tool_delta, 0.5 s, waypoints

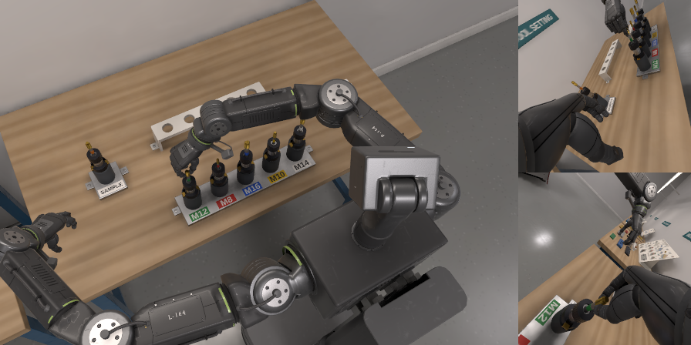R -139 1079 544, 0 100 0, -88 0 -48, 1, tips 13 30 105, 13 49 106, 6 37 57, -8 35 51, -18 34 46. L -426 1083 363, 0 100 0, -28 0 -96, 51, tips 13 -8 105, 20 -71 105, 5 -71 106, -8 -34 56, -18 -33 50. Base. Camera 1284, 4 89 45, 100 -5 0

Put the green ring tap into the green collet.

R499500479500500500505t500497500i500504500m500500499r500500500l500500500 L500500500500500500501t500500500i500500500m500500500r500500500l500500499 B500500500
